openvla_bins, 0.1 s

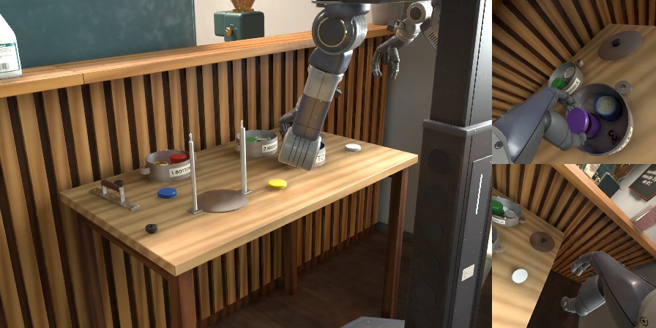R 473 -305 1753, 3 94 34, -56 -27 78, 53, tips 15 13 124, 24 81 125, 6 81 125, -10 40 66, -22 39 59. L 160 -65 1661, 2 94 34, 62 26 -74, 47, tips 15 -14 124, 24 -77 125, 6 -77 126, -10 -43 56, -22 -41 51. Base. Camera 579, -2 -94 -34

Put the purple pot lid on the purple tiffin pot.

128 128 128 128 128 128 140 128 128 128 128 128 128 128 128 128 128 128 128 128 128 128 128 132 129 128 128 128 86 128 128 128 128 128 128 128 128 128 128 128 128 128 128 128 128 128 128
